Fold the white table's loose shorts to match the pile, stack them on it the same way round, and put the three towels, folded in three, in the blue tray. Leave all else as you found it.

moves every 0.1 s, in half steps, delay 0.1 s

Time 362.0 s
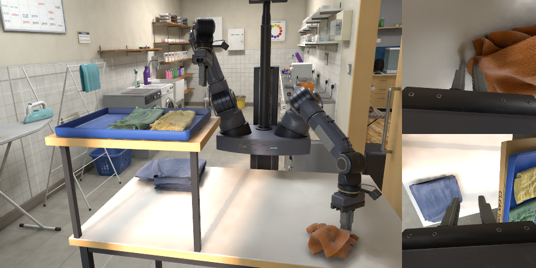C516 R502539572493597475475474407033e502490665 L616653484498600491412493452011e598555554

hold
L504504503500500498497
L504504503500500498506
hold
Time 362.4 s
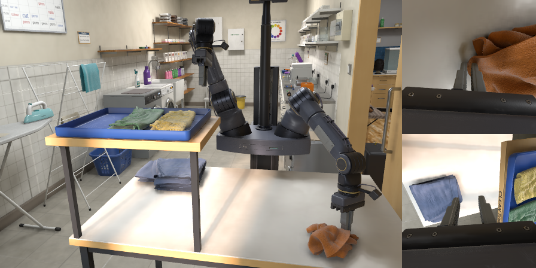C516 R502539572493597475475474407033e502490665 L617653484498600491412494452007e598555554

hold
L504504503500500500497
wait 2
L504504503500500500505
hold
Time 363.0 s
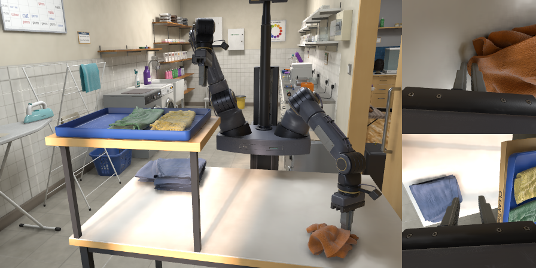C516 R502539572493597475475474407033e502490665 L617653484498600491412494453007e598555554

L503504505500500500504
hold
hold
L502504502502500498500
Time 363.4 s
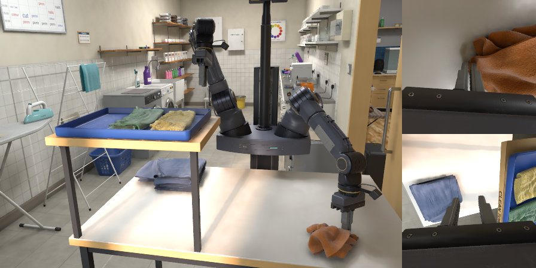C516 R502539572493597475475474407033e502490665 L617653484498599490412493453003e598555554

hold
hold
L502498502
hold
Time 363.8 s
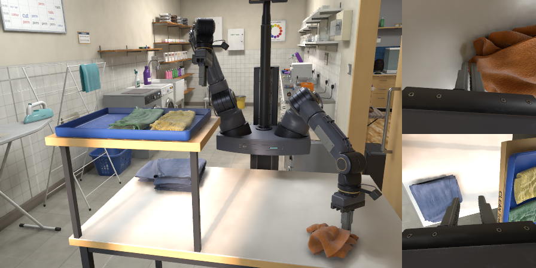C516 R502539572493597475475474407033e502490665 L617653484498600491412494453003e598555554

hold
hold
hold
L500494502500500500497
L500486502
